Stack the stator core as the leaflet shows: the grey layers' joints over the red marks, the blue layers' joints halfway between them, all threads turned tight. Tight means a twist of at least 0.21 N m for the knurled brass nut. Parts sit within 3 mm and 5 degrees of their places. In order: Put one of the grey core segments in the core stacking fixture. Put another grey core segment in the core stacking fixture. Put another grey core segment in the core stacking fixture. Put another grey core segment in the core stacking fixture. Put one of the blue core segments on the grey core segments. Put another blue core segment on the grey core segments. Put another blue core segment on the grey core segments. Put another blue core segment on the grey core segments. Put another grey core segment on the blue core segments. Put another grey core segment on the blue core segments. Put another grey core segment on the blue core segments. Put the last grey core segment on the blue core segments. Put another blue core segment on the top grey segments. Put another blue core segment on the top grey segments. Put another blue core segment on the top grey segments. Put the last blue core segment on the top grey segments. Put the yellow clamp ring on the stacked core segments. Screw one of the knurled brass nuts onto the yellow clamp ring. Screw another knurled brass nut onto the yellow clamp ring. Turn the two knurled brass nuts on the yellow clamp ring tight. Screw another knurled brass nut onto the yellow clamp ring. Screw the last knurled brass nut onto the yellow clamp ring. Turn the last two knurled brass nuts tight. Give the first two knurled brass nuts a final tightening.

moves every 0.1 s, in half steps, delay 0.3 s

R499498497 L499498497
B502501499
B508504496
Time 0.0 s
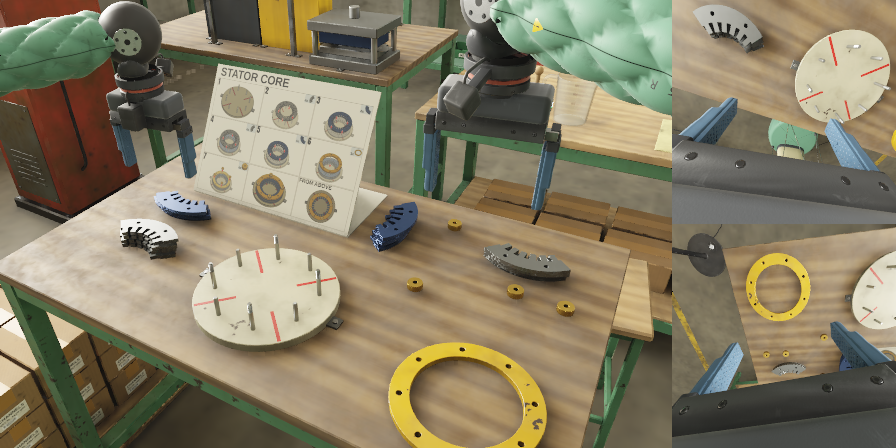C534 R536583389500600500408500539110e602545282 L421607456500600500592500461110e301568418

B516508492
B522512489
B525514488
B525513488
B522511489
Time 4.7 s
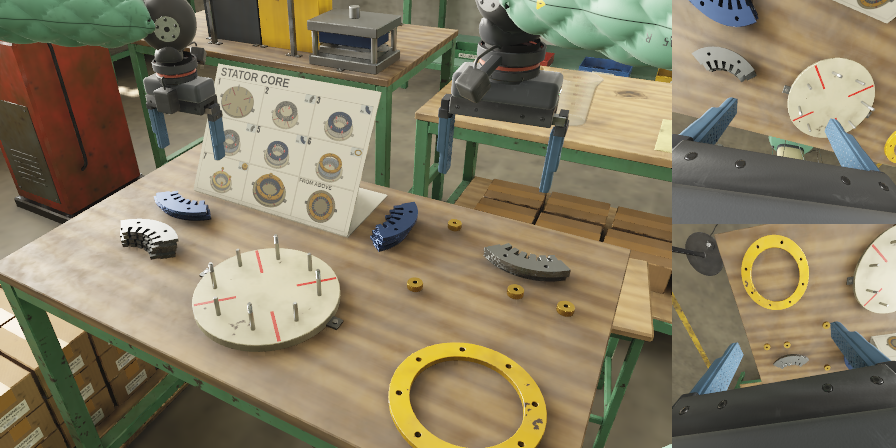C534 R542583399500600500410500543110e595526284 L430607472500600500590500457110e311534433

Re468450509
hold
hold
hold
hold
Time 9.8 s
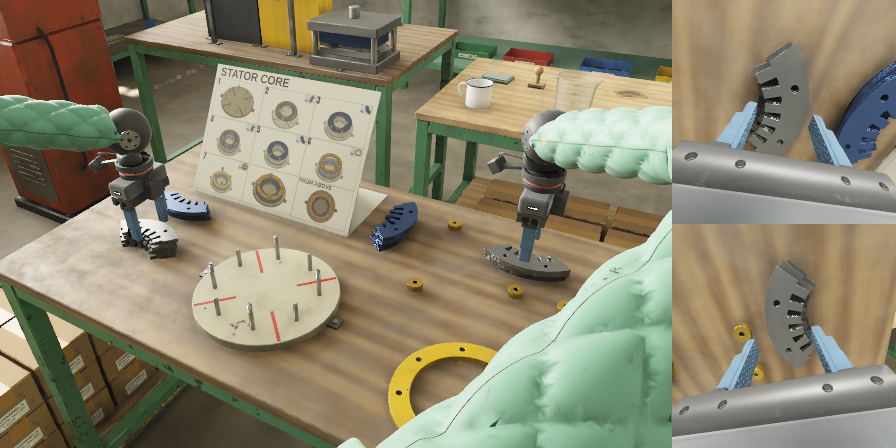C534 R580652456500600500547500588066e585550336 L396660491500600500546500589065e291566431

hold
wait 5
L501482498
L501464498
L503430497e504478500
L507406494e505468498
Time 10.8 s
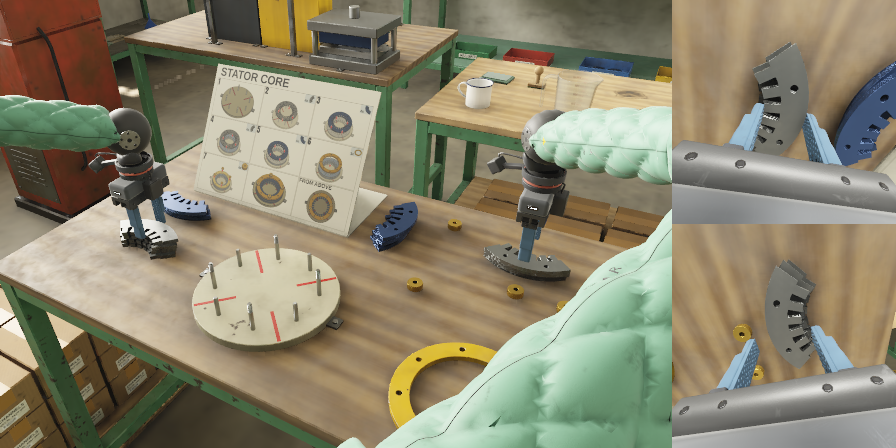C534 R580652456500600500547500588066e585550336 L396660491500600500546500589049e291566431

L520416489
L537448483500500500500
L566476475
L591490464500502500500e576482542
L612496455e592480549
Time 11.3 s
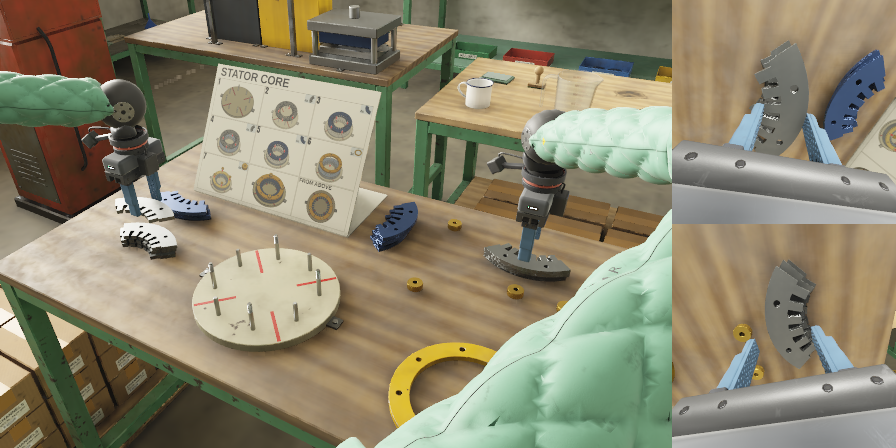C534 R580652456500600500548500588066e585550336 L397646491500600500546500589049e289561429

L625494448e604482552
L631494446501504498500e611486550
L634494443e621488548
L629494445500504500500e625490543
L630496448e631492539
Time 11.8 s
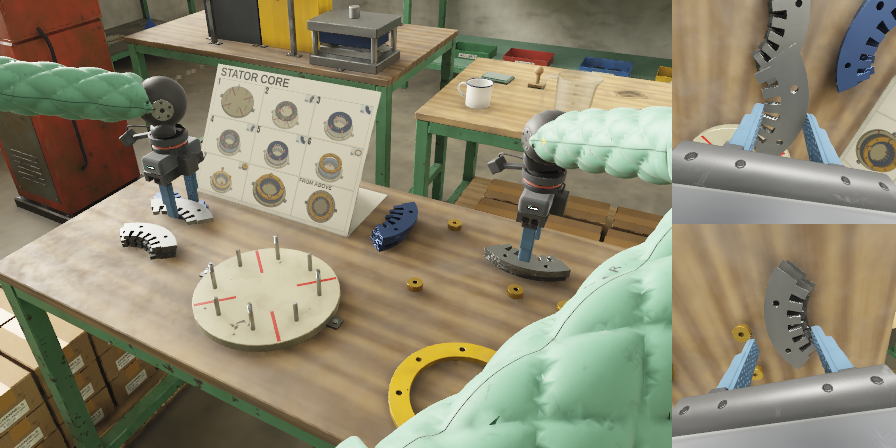C534 R580652456500600500547500588066e585550336 L418643483500600500546500589049e306556438

L625500450e629498534
L615504452501502498500e620506528
L590506461e597512521
L563506472501502498500e576512514
L537504483
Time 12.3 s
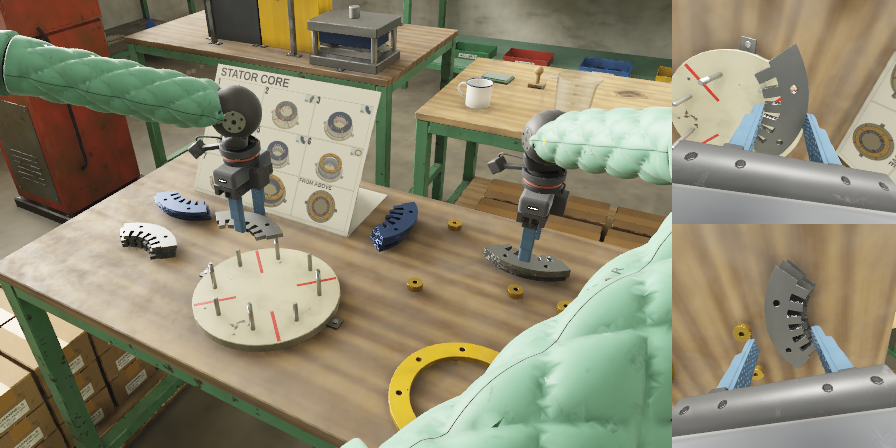C534 R580652456500600500547500588066e585550336 L452643469500600500549500587049e335551447

L516500492
L503496497500500500500
hold
hold
hold
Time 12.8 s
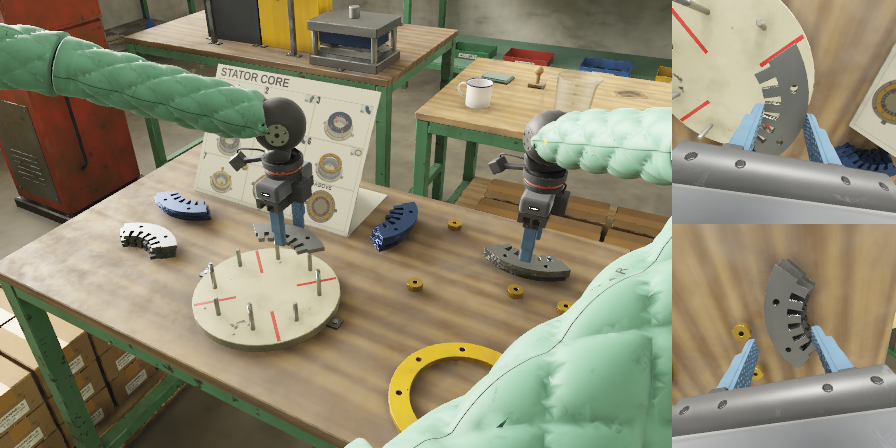C534 R580652456500600500547500588066e585550336 L472646462501600500550499587049e350551449

hold
L496496498
L494496500
L493496501
L496496500
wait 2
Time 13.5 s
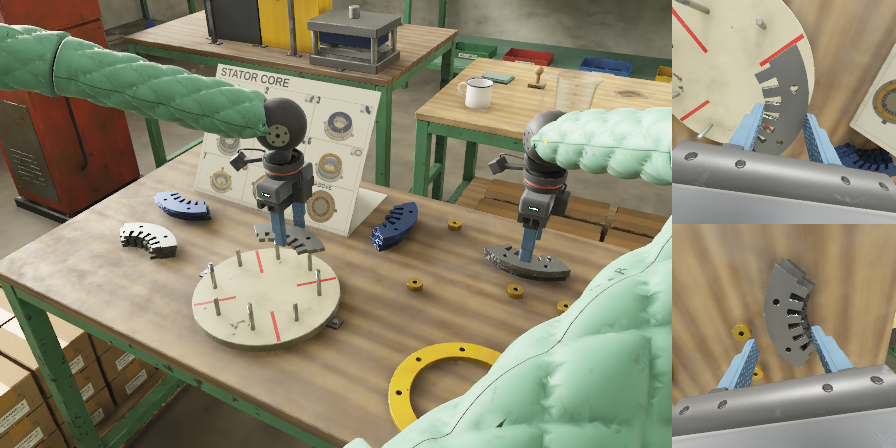C534 R580652456500600500548500588066e585550336 L471646462500600500550499587049e350551449

R497506501 L501500498
R496514505500502500500e496544526 L503508499
R495528502e502558522 L501524498
R498534499e501554520 L498536499
R499528497 L499544497
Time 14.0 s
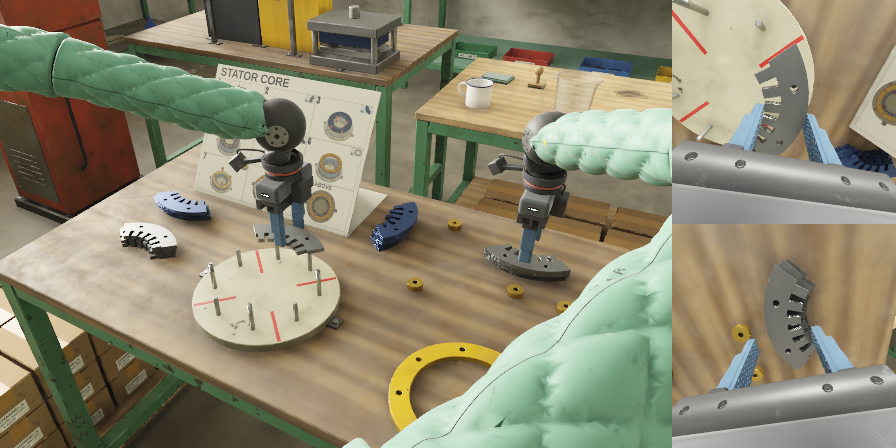C534 R580652456500600500548500588066e585550336 L471646462500600500550499587049e350552450

R499514497 L499546497
R498504499 L497544497500502500500e527534509
L498534499e523528507
L498522499e519522506
L499508497
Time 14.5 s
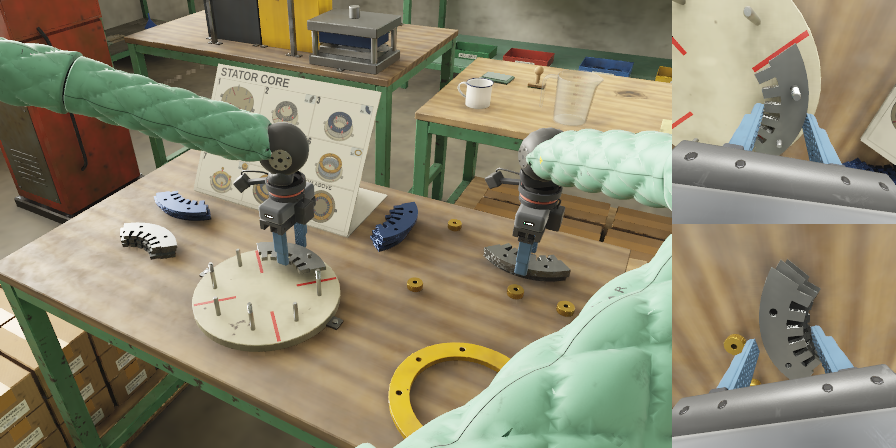C534 R580660457500600500548500588066e586558337 L472656462500600500550500587049e352557451

L499498497
hold
R499496497500500500473
hold
hold
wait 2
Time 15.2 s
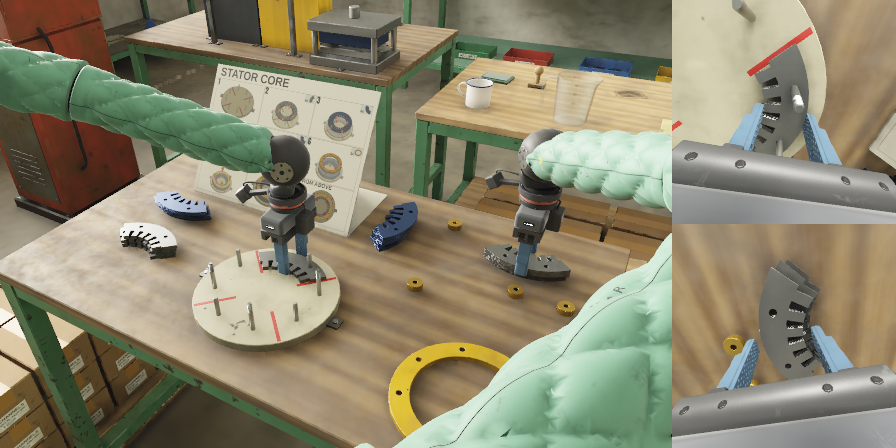C534 R580660457500600500548500588066e586558337 L472662462500600500551500586049e354559452

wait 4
R496496498
R494494500
hold
hold
hold
L499500497500500500517
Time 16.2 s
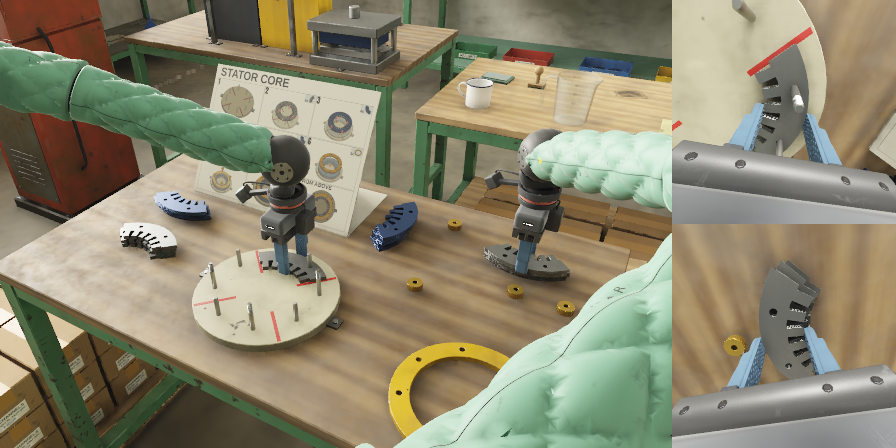C534 R579660457500600500548500588050e586558337 L472662462500600500551500586049e354559452

hold
hold
hold
R498488499 L496492498
R498474499 L496480498
R498450499 L498456499
